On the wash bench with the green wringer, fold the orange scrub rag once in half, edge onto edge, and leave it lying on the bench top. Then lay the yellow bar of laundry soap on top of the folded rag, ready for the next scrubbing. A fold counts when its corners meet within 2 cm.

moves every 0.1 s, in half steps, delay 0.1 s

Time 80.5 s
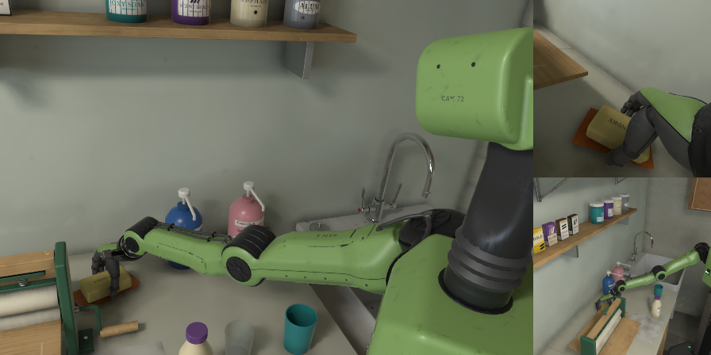C528 R416693462481598489435496576078t515500624i521593625m504593626r487594622e504628414

R502486501
R503474500
R504464498501500498500
R503454497
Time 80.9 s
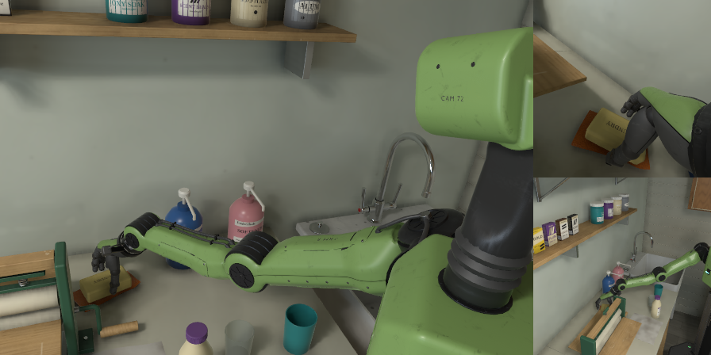C528 R417689462482598490435496576078t515500624i521593625m504593626r487594622e506631414

R503448497
R507446495
R512442492
R516444490501500498500
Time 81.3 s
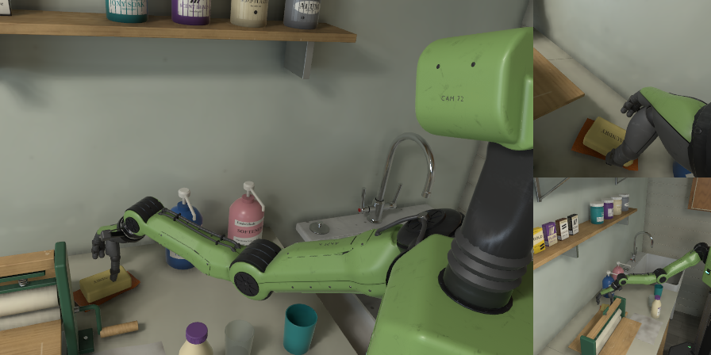C528 R418678461482598491435495576078t515500624i521593625m504593626r487594622e508635414

R520446488
R520454486
R519466487500500500500
R512478492
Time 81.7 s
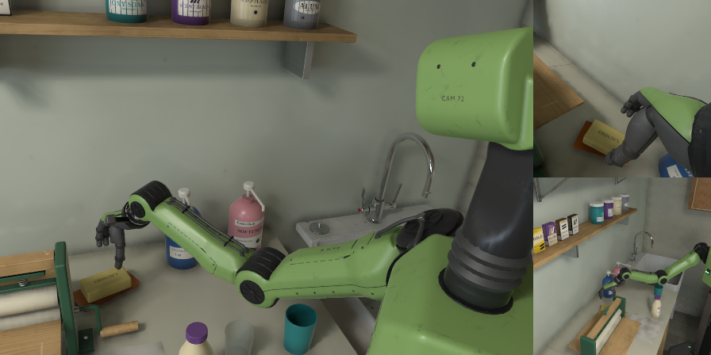C528 R422667459483598492435495576078t515500624i521593625m504593626r487594622e511639413

R504492495500500500500
R498498499
hold
hold
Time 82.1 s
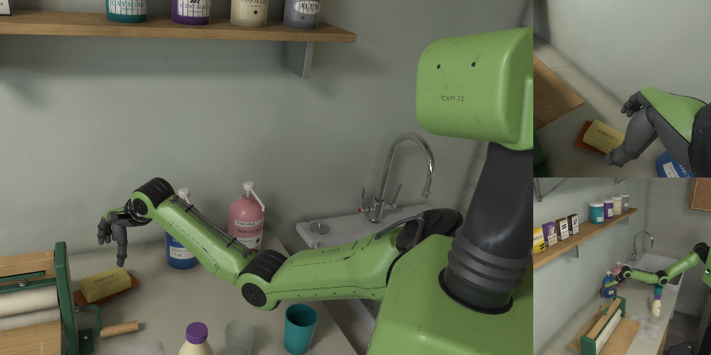C528 R423665458483598492435495576078t515500624i521593625m504593626r487594622e512640413

hold
hold
hold
hold
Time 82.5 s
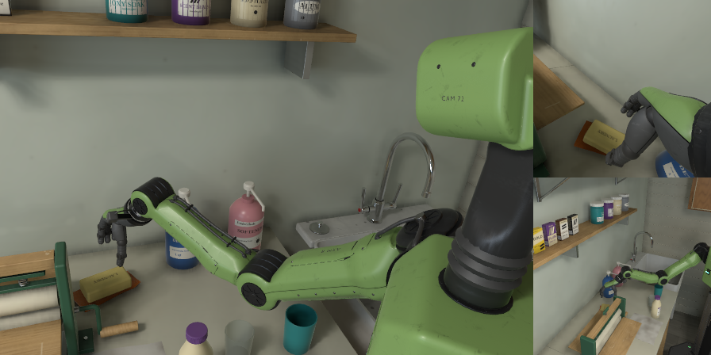C528 R423665458483598492435495576078t515500624i521593625m504593626r487594622e512640413

hold
hold
hold
hold
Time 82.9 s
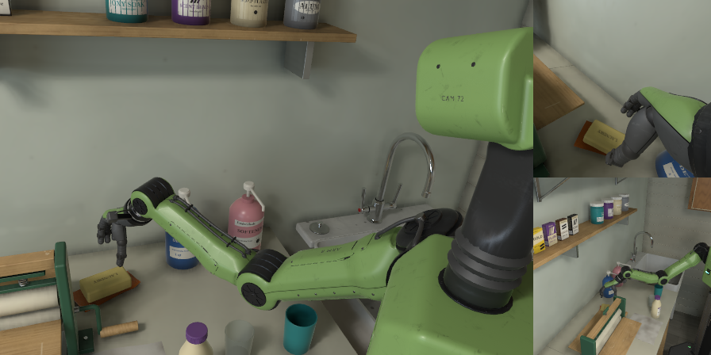C528 R423665458483598492435495576078t515500624i521593625m504593626r487594622e512640413

done
